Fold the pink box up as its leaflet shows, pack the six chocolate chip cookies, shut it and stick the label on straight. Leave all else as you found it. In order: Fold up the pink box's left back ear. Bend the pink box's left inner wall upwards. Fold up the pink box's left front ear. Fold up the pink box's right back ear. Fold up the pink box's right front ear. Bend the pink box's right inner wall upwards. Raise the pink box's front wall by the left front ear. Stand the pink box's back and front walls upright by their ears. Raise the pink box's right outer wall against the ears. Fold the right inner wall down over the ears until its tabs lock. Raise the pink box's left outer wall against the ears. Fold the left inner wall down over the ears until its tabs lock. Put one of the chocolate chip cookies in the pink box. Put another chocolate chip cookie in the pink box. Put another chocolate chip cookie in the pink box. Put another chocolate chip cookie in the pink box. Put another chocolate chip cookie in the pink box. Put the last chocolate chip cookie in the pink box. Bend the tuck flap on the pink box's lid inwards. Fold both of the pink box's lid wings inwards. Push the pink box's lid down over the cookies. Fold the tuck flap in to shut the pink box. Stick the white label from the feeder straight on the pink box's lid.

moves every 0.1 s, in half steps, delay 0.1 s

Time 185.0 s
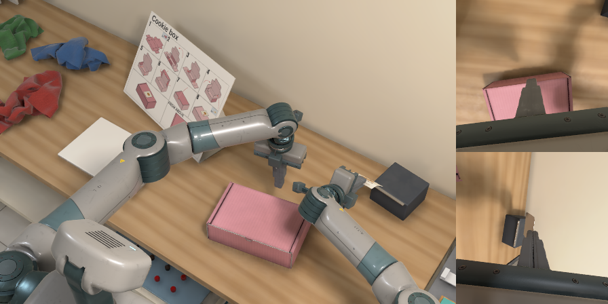C548 R573849534552550569530413540000e583814415 L525864546503600506591500459000e443796513

R367500447500486500500
R367500447500486500500
R366500450500486500500e480518527
R364502451500486500500e473518536
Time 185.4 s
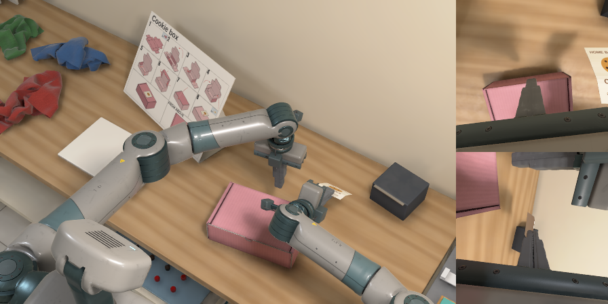C548 R551849525546550573526413542000e581818417 L526864546503600506591500459000e443796513

R364504457500486500500
R361508466498486501500
R364514489498486501500
R367520516500486500500
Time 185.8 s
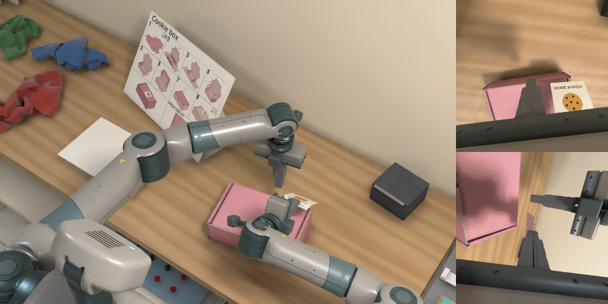C548 R531850519541550576523414544000e577821423 L526864546503600506591500459000e443796513

R396520524500488500500e441524560
R436514518e465510537
hold
hold
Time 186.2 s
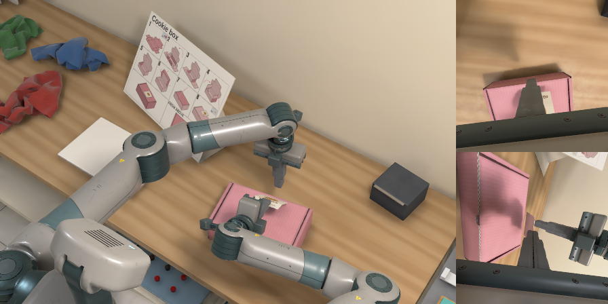C548 R515853522536550579521414546000e567825434 L525864546503600506591500459000e443796513

hold
hold
hold
R498498501
